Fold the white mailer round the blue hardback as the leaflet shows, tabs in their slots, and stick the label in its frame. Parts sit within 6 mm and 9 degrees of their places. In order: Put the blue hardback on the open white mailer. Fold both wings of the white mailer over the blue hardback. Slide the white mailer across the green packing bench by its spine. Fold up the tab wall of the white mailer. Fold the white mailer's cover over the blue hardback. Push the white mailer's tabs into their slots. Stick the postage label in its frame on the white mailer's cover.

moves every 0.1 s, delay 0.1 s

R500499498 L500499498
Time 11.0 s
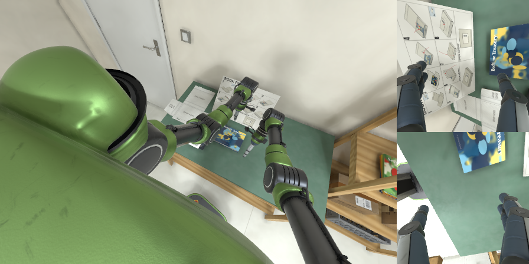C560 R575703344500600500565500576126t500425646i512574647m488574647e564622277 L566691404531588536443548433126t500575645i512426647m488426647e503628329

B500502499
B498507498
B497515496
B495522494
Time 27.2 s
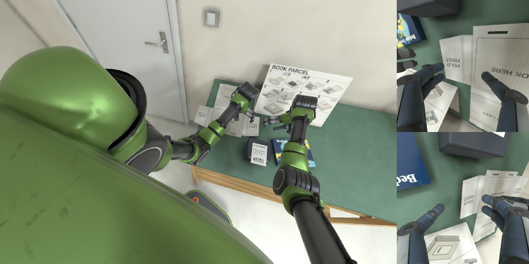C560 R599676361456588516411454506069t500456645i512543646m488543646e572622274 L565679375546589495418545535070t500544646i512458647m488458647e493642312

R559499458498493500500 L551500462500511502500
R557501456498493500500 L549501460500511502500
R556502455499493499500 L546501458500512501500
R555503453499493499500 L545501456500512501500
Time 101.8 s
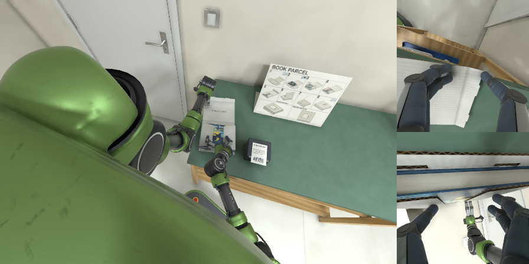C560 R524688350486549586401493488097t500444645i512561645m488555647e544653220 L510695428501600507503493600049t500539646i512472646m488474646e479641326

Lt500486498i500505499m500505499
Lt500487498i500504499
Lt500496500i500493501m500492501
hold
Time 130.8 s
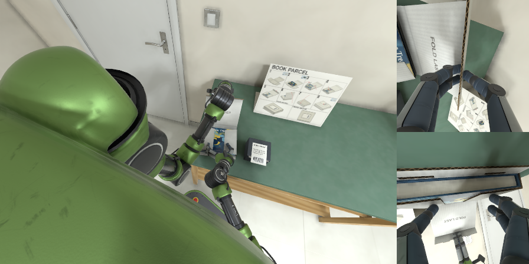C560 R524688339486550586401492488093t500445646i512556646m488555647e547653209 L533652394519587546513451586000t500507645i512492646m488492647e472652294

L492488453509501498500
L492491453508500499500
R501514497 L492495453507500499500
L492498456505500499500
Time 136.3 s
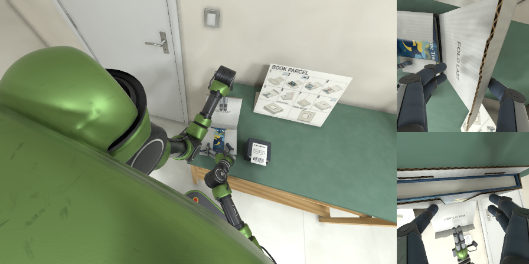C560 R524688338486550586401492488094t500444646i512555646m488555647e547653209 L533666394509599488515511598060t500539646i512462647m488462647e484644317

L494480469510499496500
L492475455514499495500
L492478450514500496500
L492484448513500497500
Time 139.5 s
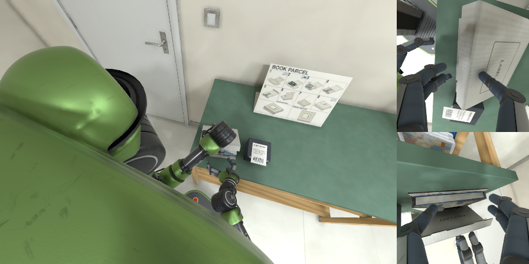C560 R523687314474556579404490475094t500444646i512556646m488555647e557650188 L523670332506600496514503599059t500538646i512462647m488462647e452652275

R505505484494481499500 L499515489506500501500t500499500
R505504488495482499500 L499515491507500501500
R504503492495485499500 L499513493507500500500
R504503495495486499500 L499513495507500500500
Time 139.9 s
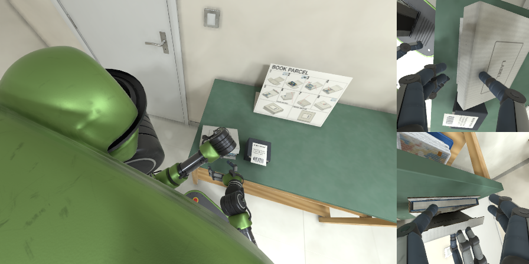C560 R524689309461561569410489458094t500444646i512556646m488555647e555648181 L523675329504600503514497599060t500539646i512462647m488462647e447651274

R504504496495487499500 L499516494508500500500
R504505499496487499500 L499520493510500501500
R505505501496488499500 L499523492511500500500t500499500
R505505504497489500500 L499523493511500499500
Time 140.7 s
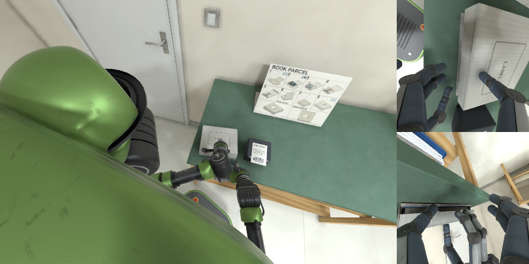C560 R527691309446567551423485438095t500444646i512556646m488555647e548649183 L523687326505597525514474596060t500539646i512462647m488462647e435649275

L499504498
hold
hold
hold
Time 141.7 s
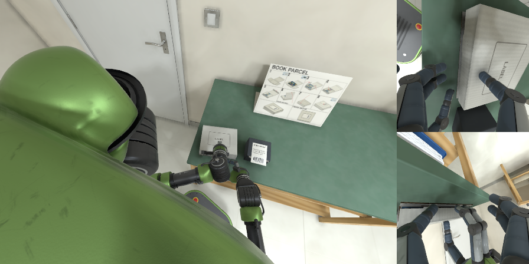C560 R527692309445567551424485437095t500444646i512556646m488555647e548649184 L523689325506596529514471595060t500539646i512462647m488462647e433648276

L502497506489500502500t500501500i500498500m500498500
L504494512478500504500t500506500i500494500m500494500
L506490518470500505500t500508500
R499500500 L507490521469500505500t500506500i500497500m500497500
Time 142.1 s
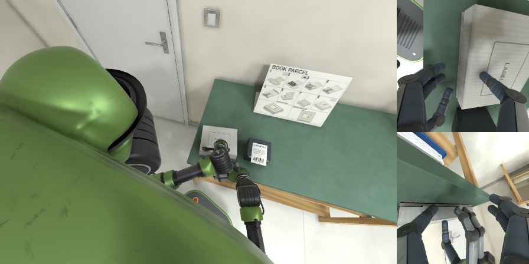C560 R527692309445567551424485437095t500444646i512556646m488555647e548649184 L523688328503599514514486598066t500542646i512459647m488459647e437649274

R493501502 L508491525474500504500t500511499i500493500m500493500
R486501504 L509494530480500503500t500508499i500496500m500496500
R484501504 L511497535487500502500t500515499i500490500m500490500
R486501504 L512499539t500510500i500496500m500496500
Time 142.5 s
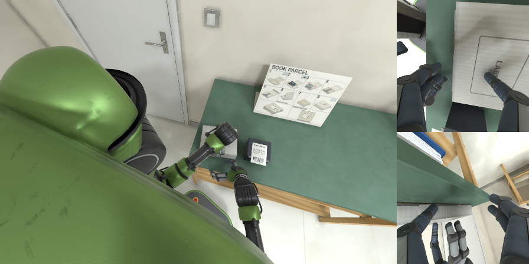C560 R524692310445567551424485437095t500444646i512556646m488555647e548649184 L526685336498599484514516598079t500550645i512453647m488453647e456653278

R488501503 L514501539503500500500t500518499i500489500m500489500
R487501504 L514504539511500498500t500511499i500496500m500496500
R488500505 L512505538516500498500t500516498i500490500m500490500
R490500505 L508505537515500498500t500511498i500493499
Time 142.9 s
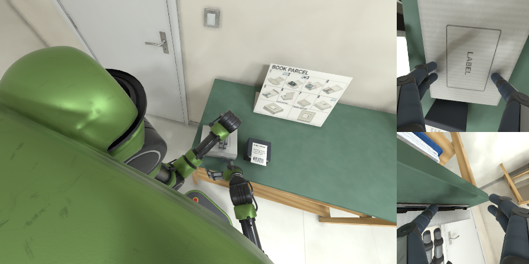C560 R519692311445567551424485437095t500444646i512556646m488555647e550650186 L530685349499599488514512598103t500564644i512444647m488444647e466653285

R494500506 L506507533505500499500t500501500i500494499
R496500506 L504509525493500501500t500494502m500498500
R498500507 L501510509487500501500t500492502i500499500
R500499507 L499509495488500502500i500501500
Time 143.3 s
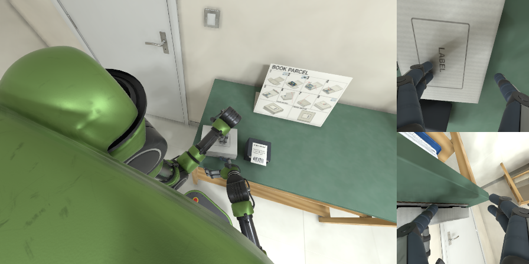C560 R517692313446567551424485437095t500444646i512556646m488555647e551651189 L533688360499600490514510599114t500567645i512437646m488436647e470653289

R501499507 L498507489495500501500m500502500
R501499506 L498505490501500500500
R500499506 Lm500501499
R500499506 L499503496
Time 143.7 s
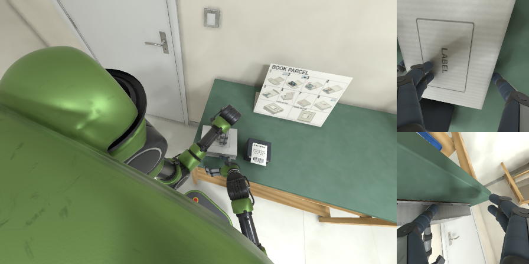C560 R518692315445567550423485437093t500445646i512556646m488555647e550651191 L532689358498599484514516598109t500564645i512438646m488438646e471652291

R500499508t500498499
R500499508t500497499
R500499508 Li500500501m500500501
R500499508t500494499
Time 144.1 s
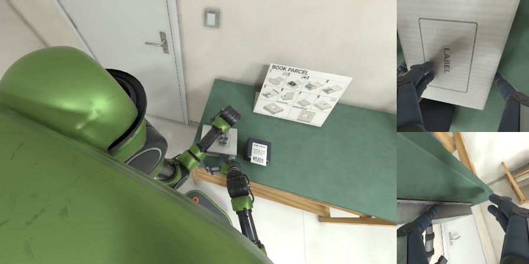C560 R518693318446567550423485438090t500448646i512556646m488555647e549651193 L532690358498599484514516598110t500565645i512438646m488438646e471652290

Rt500492499 L499502498502500499500t500497501
Rt500491499 L499503498503500499500t500496501
R498499500t500489499 L499505498504500499500t500494502
R498498497t500488499 L499506499504500500500
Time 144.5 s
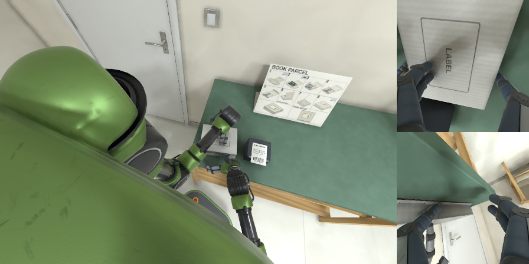C560 R518693319446567550423485438089t500449645i512556646m488555647e549652195 L532690358499599485514515598113t500567645i512437646m488437646e471652290

R498498494t500488499 L499506499504500500500t500493502i500502501
R499498494t500489498 L499506499504500500500t500495501
Rt500490498 Lt500494501i500506501m500506501
Rt500493499 Lt500491502i500510502m500510502
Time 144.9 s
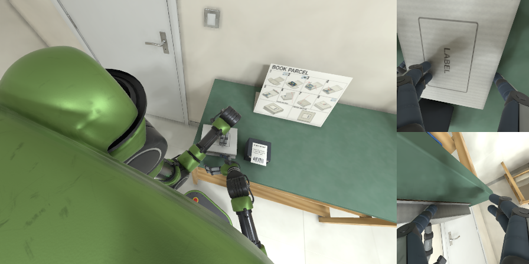C560 R518692317445567550423485438097t500441645i512556646m488555647e550651193 L533690358498599487514513598113t500564646i512434646m488435646e471652290

Lt500488502i500513502m500512502
Rt500497500 Lt500489502i500511503
Rt500498499 Lt500490501i500511502m500511502
R500499498t500499499 L499504498t500492501i500509502m500509502
R502496490t500499500 L499496502
R503493482t500501500 L499485506t500494502i500508502m500508502
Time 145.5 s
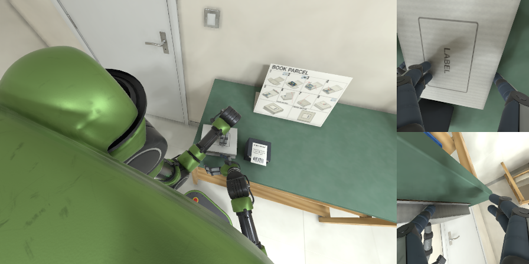C560 R518692316445567551424485437099t500439645i512556646m488555647e550651192 L533690358498599487514513598112t500564645i512435646m488435646e471652290

R503493483t500504501 L497472508504500499500t500496501i500506501m500506501
R502494489t500505501 L495462508503498499500t500496500i500504500m500503500
R504491493 L494466505501490496500t500493501i500506501m500506501
R508487494t500504500i500495500m500497500 L496475502499482493500t500502499i500499500m500499500
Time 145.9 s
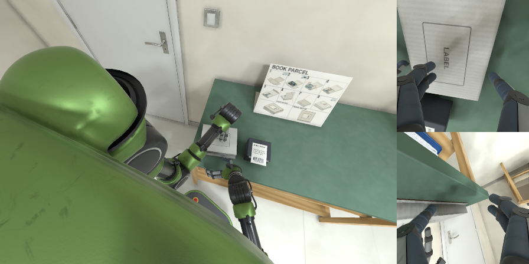C560 R519690312445567551424485437097t500441645i512556646m488555647e550650187 L532683360499599489514511598099t500558646i512442647m488442647e472652291

R507488495t500511500i500488500m500489500 L498487500499483493500t500496499i500506499m500507499
Rt500511500i500487500 Lt500492499i500509499m500509499
Rt500512500i500488500m500489500 Lt500490499i500510499m500510499
Rt500512500i500488500m500489500 Lt500489500i500512500m500512500
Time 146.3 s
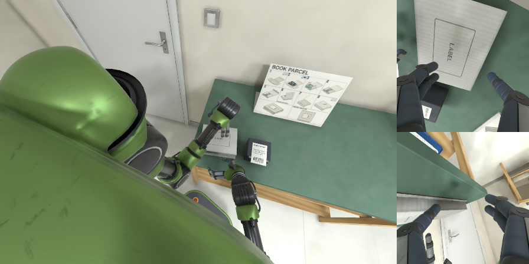C560 R521687310445567551424485437079t500451646i512546646m488547647e550650185 L531676361508599489498511599087t500553646i512449647m488449647e472652292

Rt500512500i500488500m500488500 Lt500488500i500512500m500512500
Rt500512500i500488500m500488500 Lt500488500i500512500m500512500
Rt500512500i500488500m500488500 Lt500488500i500512500m500512500
Rt500506500i500497500m500496500 Lt500488500i500512500m500512500
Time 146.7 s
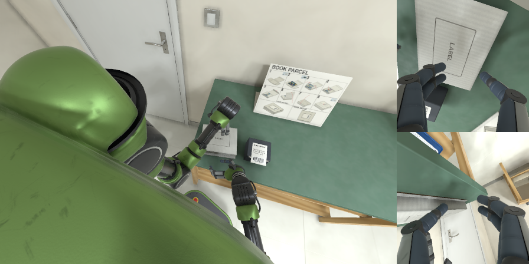C560 R521687310445567551424485437052t500465646i512533647m488534647e550650185 L531676361508599489497511599060t500539646i512462646m488463646e472652292

Rt500509498i500493499m500493498 Lt500488500i500512500m500512500
Rt500503500i500498500m500497500 Lt500488500i500512500m500512500
Rt500506498i500495499m500495499 Lt500488500i500512500m500512500
Rt500515495i500488497m500487497 Lt500495498i500503499m500503499
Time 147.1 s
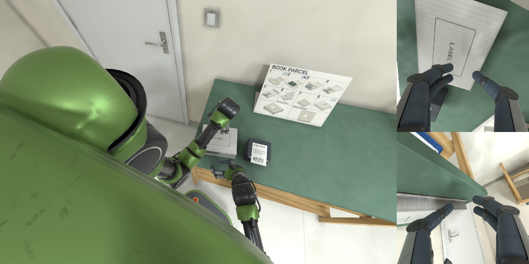C560 R521687310445567551424485437034t500475645i512525646m488526646e550650185 L531676361508599489497511599032t500525646i512476647m488476647e472652292

Rt500501500i500499500m500499500 Lt500497500i500502500m500502500
Rt500508499i500494499m500493499 Lt500497499i500502499m500502499
Rt500493503i500504502m500504502 Lt500493498i500506499m500506499
Lt500500501i500501500m500501500
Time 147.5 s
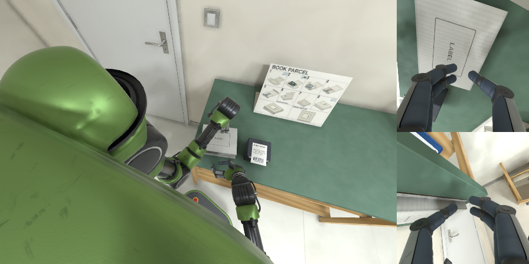C560 R521687310445567551424485437022t500481644i512520645m488520645e550650185 L531676361508599489497511599020t500518645i512481646m488482646e472652292

Lt500497499i500502499m500502499
R504499499499503503500 L500499498500496498500t500502501i500499501m500499501
R516497497496511509500i500501500 L503500496499486494500t500496499i500503500m500503500
R523495496495516513500 L505500495498475489500t500492497i500506498m500506498
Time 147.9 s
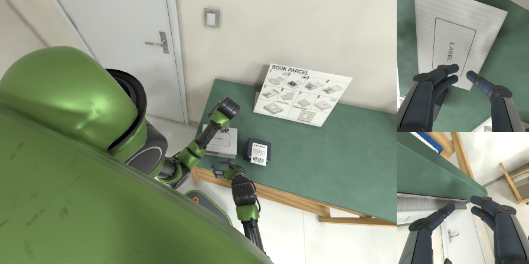C560 R521687310445567551423484438029t500477645i512522647m488522647e550650185 L531676361509599489496511599014t500515644i512484646m488485646e472652292

R519496496496513510500 L507500495497469486500t500501500i500499500m500499500
R511498498498508507500 L507499497497467486500t500504502i500499501m500498501
R509498499498507506500 L507498500498467486500m500497502
R511497498497509507500 L507497503499467486500
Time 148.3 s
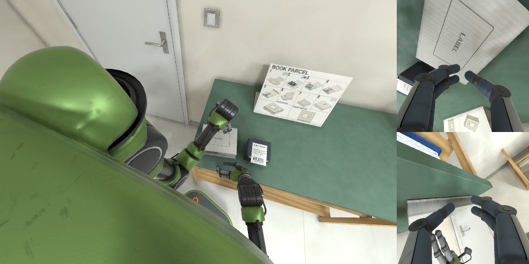C560 R528685309445562556418472451029t500476645i512523647m488522647e548649183 L534676360526596492467517593011t500514644i512486646m488486646e470652290

R515496497497511509500 L507497505499467485500
R516496497497511510500 L506496506500467485500
R516496496497512510500 L504496509500466485500
R516496496496512510500 L503495511500466485500
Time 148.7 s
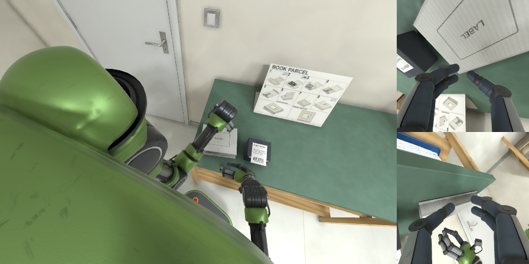C560 R532684309446559560416462461029t500476645i512523647m488522647e546649182 L537675362543590505437526573014t500516646i512485646m488485647e469653288

R516496496497512510500 L502494513501467485500
R516496497497512510500 L501493514501467486500
R516496496497512510500 L499493515501467486500
R516496496497513511500 L497493516501467485500
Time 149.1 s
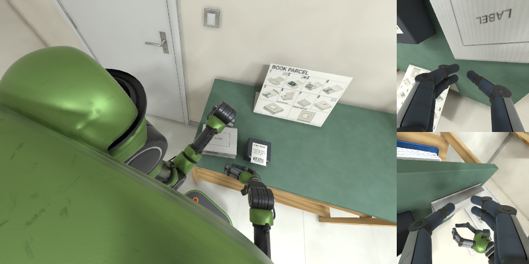C560 R538683308448555565417450475029t500476645i512523647m488522647e543649181 L538673367552582525419539544014t500516646i512485646m488485647e468653287

R516496496497513511500 L495493516502467485500
R515496496498512511500 L493493516502467485500
R515495496498512510500 L491493516502467486500
R515495496498512510500 L490493517502467485500
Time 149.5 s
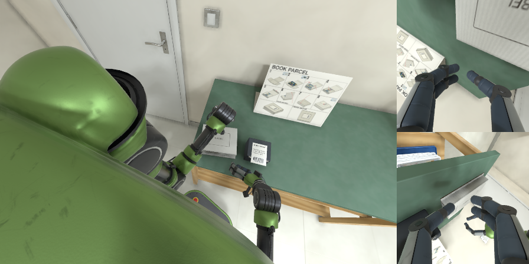C560 R544682307451550571422439489029t500476645i512523647m488522647e541648181 L537671373552572547416553512014t500516646i512485646m488485647e467653287

R515495496498512510500 L488494516502466485500
R516496495498512511500 L487494515502466485500
R515496495498512511500 L486495514502466486500
R515496495498513511500 L486495513501467486500
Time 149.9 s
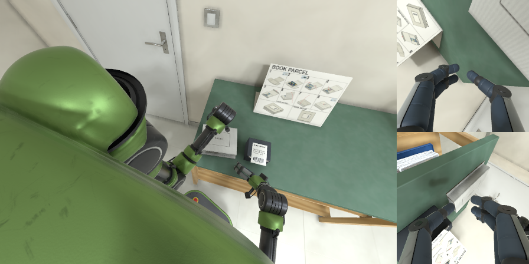C560 R549680306456546577429429502029t500476645i512523647m488522647e538648181 L533669379540562567428567481014t500516646i512485646m488485647e467653287

R515496495498513510500 L485497512501467486500
R515496495499513510500 L484497510501467485500
R515496495499512510500 L483498508501467485500
R515496495499512511500 L483499506501466486500
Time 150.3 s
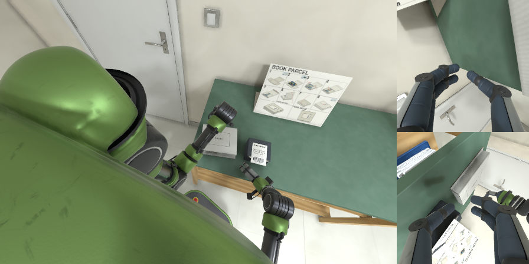C560 R555679305462543582440421513029t500476645i512523647m488522647e535648181 L528668384521556580453578458014t500516646i512485646m488485647e468653288

R515495495499512511500 L484501505500466486500
R515496494499512511500 L485503503500466486500
R515496494499512511500 L486503501499467486500
R515496494499512511500 L487504498499467486500
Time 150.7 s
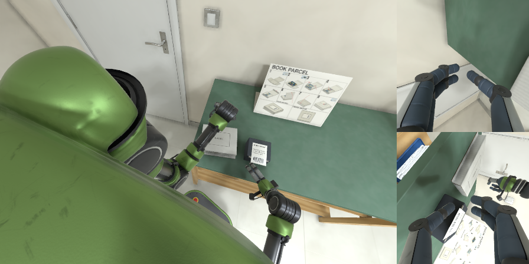C560 R561677303469539587454414522029t500476645i512523647m488522647e533647181 L522668386496554584487583446014t500516646i512485646m488485647e470652290

R515496494499512511500 L489506496498467486500
R515496494499513510500 L491507495498466486500
R515497494499513510500 L493508494497466486500
R515497494499512511500 L495508492496466486500
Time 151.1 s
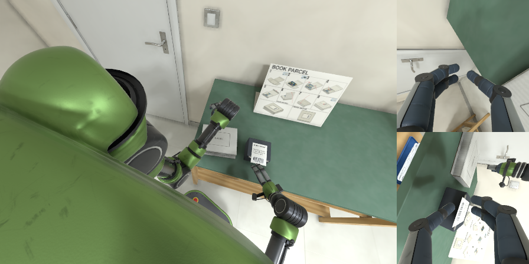C560 R566676301477537590469410529029t500476645i512523647m488522647e530647182 L517670385473558577522581446014t500516646i512485646m488485647e473652293

R515497493500512511500 L498509489495467486500
R514496493500512510500 L501509488495468487500
R512497494500511509500 L503508488495471488500
R511497495500509508500 L504507489495476490500
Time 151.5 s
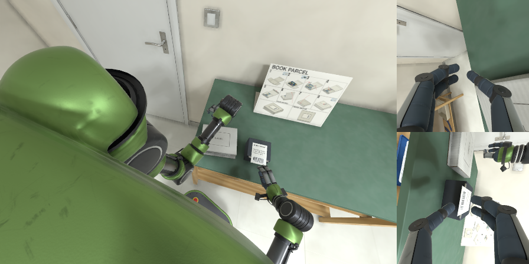C560 R572675299486535593485407533029t500476645i512523647m488522647e527647183 L516674382456567559554573458014t500516646i512485646m488485647e476651296

R508498496500506506500 L503504492496482493500
R505499497500504504500 L502503495497488495500
L501501497
R501499499500501501500
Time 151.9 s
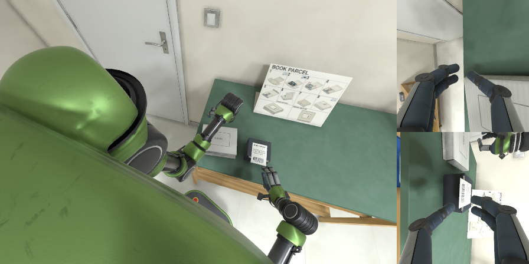C560 R575675298492534593496406534029t500476645i512523647m488522647e526647184 L517676379450575544570565470014t500516646i512485646m488485647e478650299

hold
hold
L499499499500500500500
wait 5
L500499499
hold
hold
hold
